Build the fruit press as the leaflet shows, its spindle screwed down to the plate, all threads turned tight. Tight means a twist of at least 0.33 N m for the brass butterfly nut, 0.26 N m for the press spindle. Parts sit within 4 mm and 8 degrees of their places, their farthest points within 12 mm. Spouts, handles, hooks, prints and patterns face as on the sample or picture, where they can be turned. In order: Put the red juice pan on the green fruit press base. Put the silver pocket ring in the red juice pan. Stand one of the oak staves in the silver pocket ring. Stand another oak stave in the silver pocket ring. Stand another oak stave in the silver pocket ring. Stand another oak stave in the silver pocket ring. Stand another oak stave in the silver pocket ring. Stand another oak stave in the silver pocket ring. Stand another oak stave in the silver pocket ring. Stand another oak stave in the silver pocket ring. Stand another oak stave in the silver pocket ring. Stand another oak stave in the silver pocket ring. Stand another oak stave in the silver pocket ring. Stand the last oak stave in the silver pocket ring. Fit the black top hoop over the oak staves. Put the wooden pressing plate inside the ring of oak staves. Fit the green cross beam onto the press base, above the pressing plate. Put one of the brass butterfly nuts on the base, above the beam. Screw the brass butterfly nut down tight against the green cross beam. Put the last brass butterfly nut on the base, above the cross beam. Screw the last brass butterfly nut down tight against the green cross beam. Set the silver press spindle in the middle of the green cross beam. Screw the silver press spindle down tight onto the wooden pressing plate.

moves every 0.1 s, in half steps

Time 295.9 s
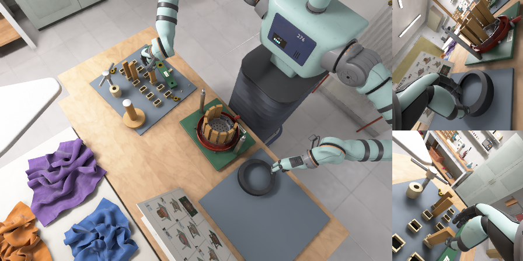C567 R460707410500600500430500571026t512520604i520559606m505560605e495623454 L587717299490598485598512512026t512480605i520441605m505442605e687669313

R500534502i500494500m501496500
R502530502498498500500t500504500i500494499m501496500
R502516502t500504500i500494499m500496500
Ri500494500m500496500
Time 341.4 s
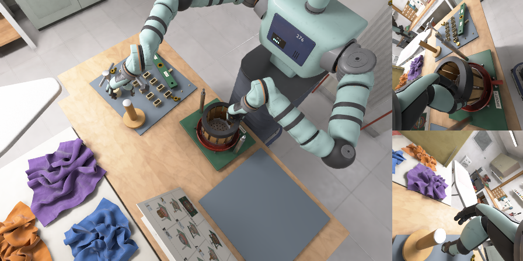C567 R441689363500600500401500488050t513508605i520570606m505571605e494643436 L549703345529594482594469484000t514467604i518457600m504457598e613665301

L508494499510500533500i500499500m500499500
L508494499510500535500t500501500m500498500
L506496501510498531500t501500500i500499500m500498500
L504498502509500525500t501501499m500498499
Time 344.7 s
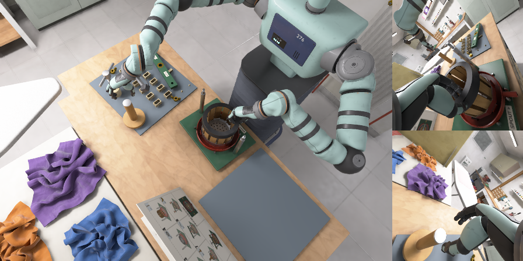C567 R442688363500600500401500488050t513508605i520570606m505571605e494643436 L549704345495600494599503483013t513472603i520447605m505447605e631680300

L498496502t499505501i500498501
L498498500t500502500i500499500m500499500
hold
L500496500
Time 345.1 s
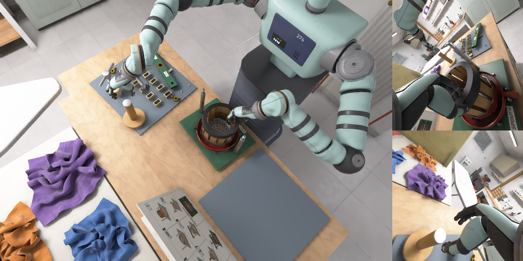C567 R442688363500600500401500488050t513508605i520570606m505571605e494643436 L548705345495600494599503483019t513476604i520445605m505445605e630680300

hold
L500498502
hold
hold
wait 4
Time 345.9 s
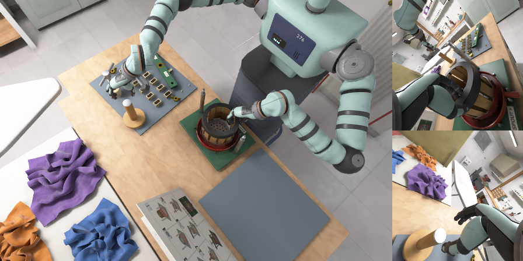C567 R442688363500600500401500488050t513508605i520570606m505571605e494643436 L548705345495600494598503483019t513477604i520445605m505445605e630680300

R502512500 L502496502t500505500i500495500m500494500
R504528496500500498500 L502494502t500511500i500489500m500489500
R504532498 L500494502t500510500
R502526502 L500490502
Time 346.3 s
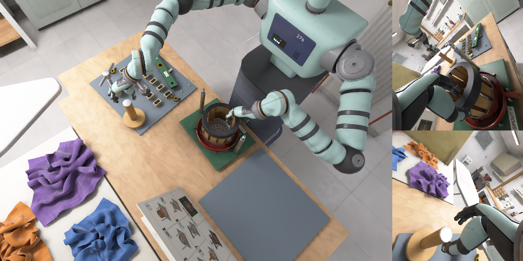C567 R442694362501600500401501488050t513508605i520570606m505571605e494646435 L548704345495600494598503483035t513484604i520436605m505437605e630680300

R502514502 L502472502
R502502502 L506448499
L516432484e511456487
L530424462502498500500e533450486
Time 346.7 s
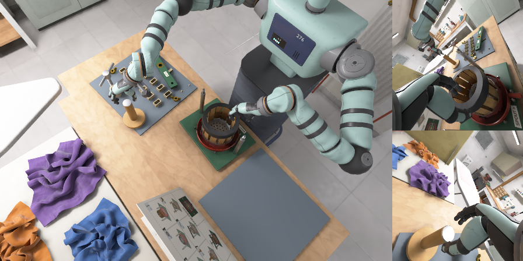C567 R442696362501600500401501488050t513508605i520570606m505571605e494647435 L549695343495600494599504483040t513487604i520434605m505434605e630673298

L545428440504496498500
L556438425504494498500
L561448415
L562456410502496498500e591468508
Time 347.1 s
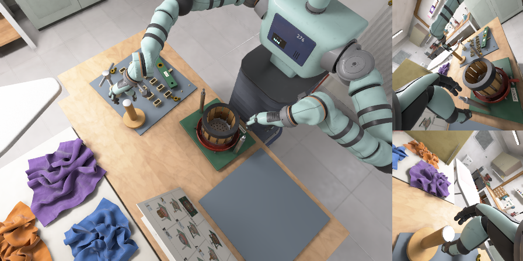C567 R442696362501600500401501488050t513508605i520570606m505571605e494647435 L562680325496600496599503487040t513487604i520434605m505434605e649661296

L560462409504494498500
L558468407504494498500
L558472407502494498500
L558480409502496496500
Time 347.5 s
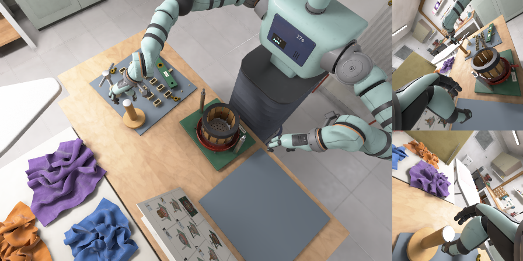C567 R442696362501600500401501488050t513508605i520570606m505571605e494647435 L573674307497600499599503490040t513487604i520434605m505434605e667654300

L551496420502496496500e538494516
L541514437502496498500e525510511
L526532463e515520506
L511538487
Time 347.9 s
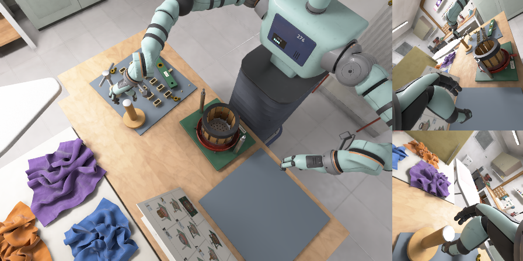C567 R442696362501600500401501488050t513508605i520570606m505571605e494647435 L582678292499600500600501492040t513487604i520434605m505434605e674654303

L502524500
hold
hold
hold
hold
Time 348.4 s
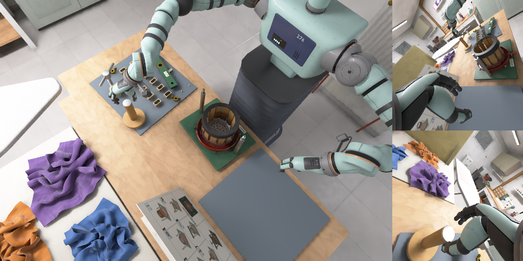C567 R442696362501600500401501488050t513508605i520570606m505571605e494647435 L582680292499600500600501492040t513487604i520434605m505434605e674656304

hold
R500514504t500506500i500495500m500495500
R501530506500500502500
R501534506m500495500
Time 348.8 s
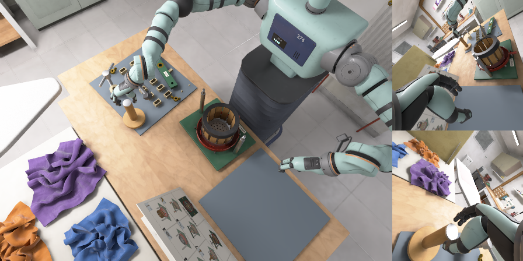C567 R442700362500600500401500488042t513512605i520566606m505567605e494649435 L582680292499600500600501492040t513487604i520434605m505434605e674656304

R501530506t500504500i500495500m500495500
R500516504t500504500i500495500m500495500
Rt500504500i500494500m500495500
R502498504t500504500i500494500m500495500
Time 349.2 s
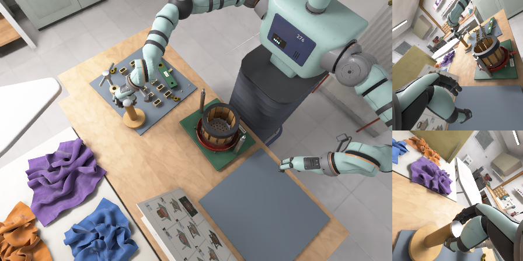C567 R442704362500600500401500488032t513516605i520561606m505561605e494651435 L582680292499600500600501492040t513487604i520434605m505434605e674656304

Rt500504500i500494500m500495500
R500498504t500505500i500499500m500495500
Rt500501500i500498500m501500500
Rt500509498i499494499m500498499
Rt501517495i499490497m500494497
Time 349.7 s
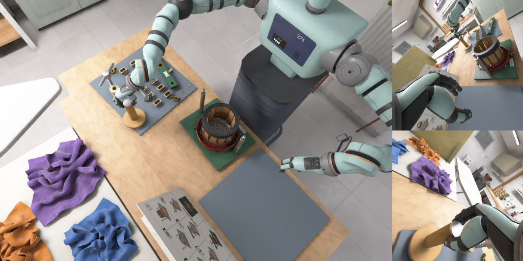C567 R442704362500600500401500488029t513517605i520559606m505559605e494651435 L582680292499600500600501492040t513487604i520434605m505434605e674656304

Rt502523493i498488496m499490496
hold
R500494504t502522494i498487497m500490497
R500486504
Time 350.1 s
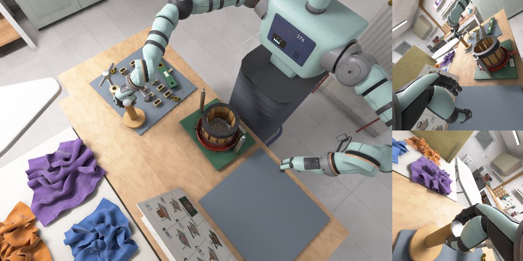C567 R442704362500600500401500488026t512519604i520558605m505558605e494651435 L582680292499600500600501492040t513487604i520434605m505434605e674656304

R502476504
R502462504
R504448502500498500500e504474496
R520434498500488500500e501464508
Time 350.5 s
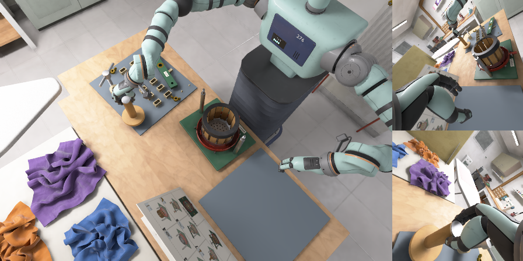C567 R442697362500600500401500487026t512519604i520557606m505557605e494647435 L582680292499600500600501492040t513487604i520434605m505434605e674656304

R542426495500476500500e497462523
R566430492500464500500e494466533
R583436488500456500500e496466535
R593444487500454498500e497474527
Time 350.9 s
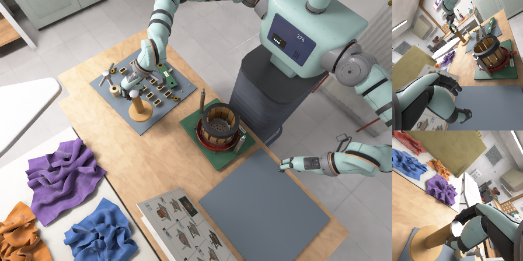C567 R455683360499600500407499463026t512519604i520557606m505557605e492639443 L582680292499600500600501492040t513487604i520434605m505434605e674656304

R597448485500454498500e499482522
R597452485500452498500e500484516
R597452485502452498500e503480506
R599452485502452498500
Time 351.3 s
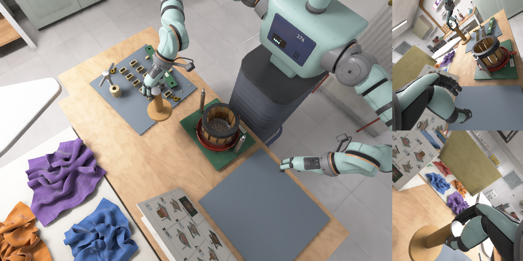C567 R476673356499600500426499433026t512519604i520557606m505557605e493634447 L582680292499600500600501492040t513487604i520434605m505434605e674656304

R601456484500452498500
R603456484500452498500t503523493
R603460486500450498500
R603466486500450498500
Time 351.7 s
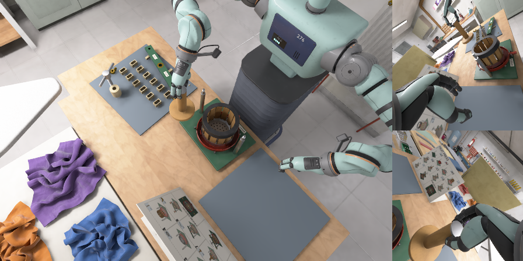C567 R498664352499600500455500411026t513519604i520558606m505557605e494631445 L582680292499600500600501492040t513487604i520434605m505434605e674656304

R605474488500450498500
R607482488500450498500
R607490488500452498500
R598504491500454498500
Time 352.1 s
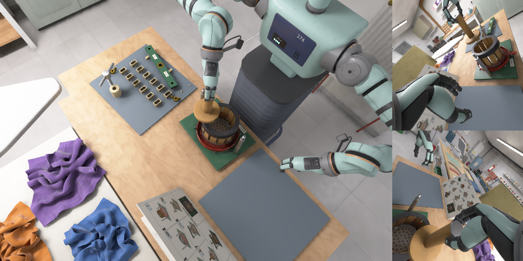C567 R521661349499600500490500400026t513519604i520558606m505557605e495631439 L582680292499600500600501492040t513487604i520434605m505434605e674656304

R582520493500460498500
R550532496500474498500
R520534500500488500500
R506522503500496500500
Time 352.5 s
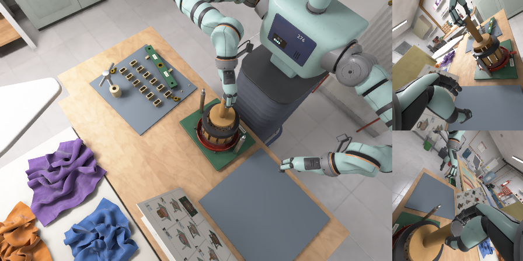C567 R533668347499600501511501401026t513519604i520558606m505557605e496636434 L582680292499600500600501492040t513487604i520434605m505434605e674656303

hold
hold
hold
hold
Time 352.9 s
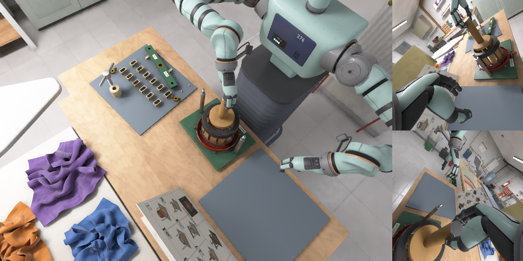C567 R533669347499600501512501401026t513519604i520558606m505557605e496637434 L582680292499600500600501492040t513487604i520434605m505434605e674656304

hold
hold
R498500502498500500500
R498504502496500500500
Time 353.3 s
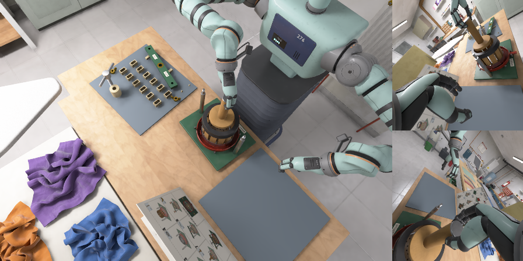C567 R533669347499600500512500401026t513519604i520558606m505557605e495637434 L582680292499600500600501492040t513487604i520434605m505434605e674656303

R500516502
R500532502498500500500
R500548504
R500560504
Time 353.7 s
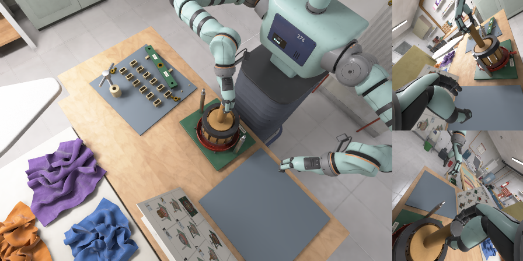C567 R533677347499600499512499401026t513519604i520558606m505557605e494642435 L582680292499600500600501492040t513487604i520434605m505434605e674656303

R500570504
R500572504
R502566504
R502558504
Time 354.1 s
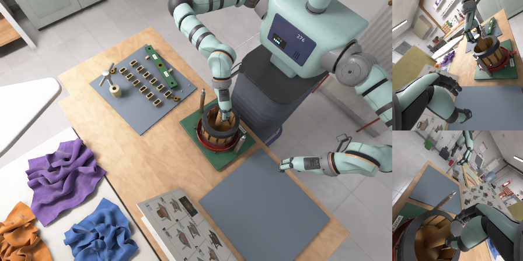C567 R533693347499600499512499401026t513519604i520558606m505557605e494653435 L582680292499600500600501492040t513487604i520434605m505434605e674656304

R500544502
R500530502
R500512504
R500500504
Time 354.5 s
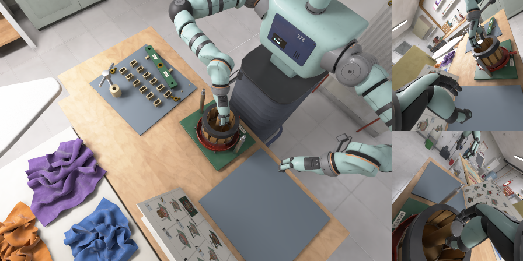C567 R533701347499600498512499401026t513519604i520558606m505557605e494658435 L582680292499600500600501492040t513487604i520434605m505434605e674656304

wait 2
Rt502517496i499490498m499493498
Rt501506499i500497499m500498499
R500496504t500499500i500501500m500501500
R500494504t500499500i500501500
Rt500498500i499502500m500502500
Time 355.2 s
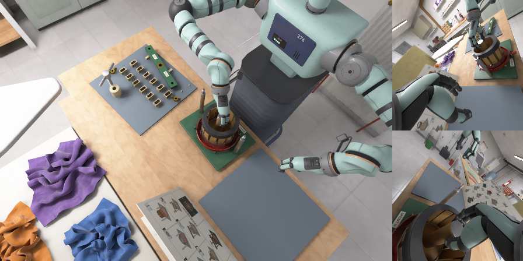C567 R533701347499600499512499401029t513517605i520559606m505559605e494658435 L582680292499600500600501492040t513487604i520434605m505434605e674656303

R500490502t500498500i499502500m500502500
R500468504t500495500i499507500m500506500
R500446504t500491500i500511499m500510500
R500434504t500491500i500511499m500511500
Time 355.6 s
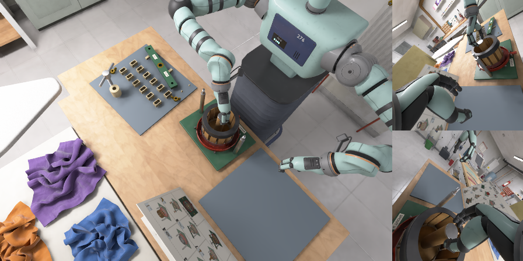C567 R533696347499600498512499401037t513514605i519564606m505563605e494653435 L582680292499600500600501492040t513487604i520434605m505434605e674656303

R498430504
R491442513500504500500
R483458526500508500500
R469474542500516498500
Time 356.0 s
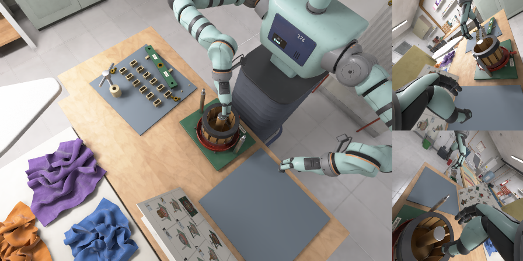C567 R531682349499600498509499400053t513506605i519573605m505572605e493645438 L582680292499600500600501492040t513487604i520434605m505434605e674656303

R457486559500522498500
R442496577500528500500
R434504590502534500500
R428514593502536500500
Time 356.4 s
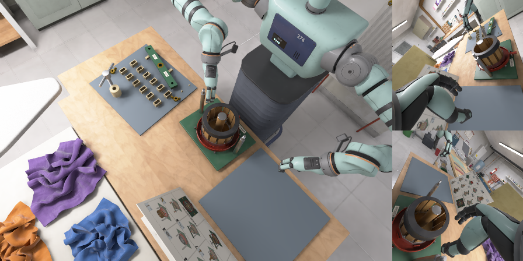C567 R519682365499600498487498401054t513506605i519573605m505572605e490642456 L582680292499600500600501492040t513487604i520434605m505434605e674656303

R426522593502536500500
R426526593502536500500
R426530593502536500500
R428534593500536500500
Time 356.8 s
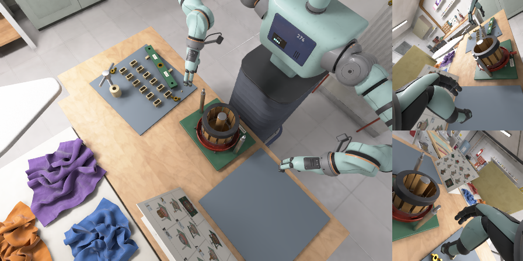C567 R504687382499600499464499407054t513506605i519573605m505572605e492642479 L582680292499600500600501492040t513487604i520434605m505434605e674656303

R430536593500536500500
R430534591502536500500
R430534591502536500500
R432538590502536500500
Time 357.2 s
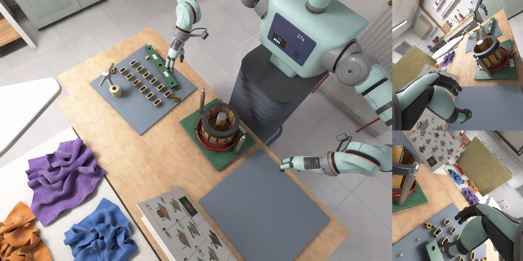C567 R486696405500600499437499422054t513506605i519573605m505572605e499641498 L582680292499600500600501492040t513487604i520434605m505434605e674656303

R432538590502534500500
R436540588502534500500
R441544581500532500500
R451546566500524500500
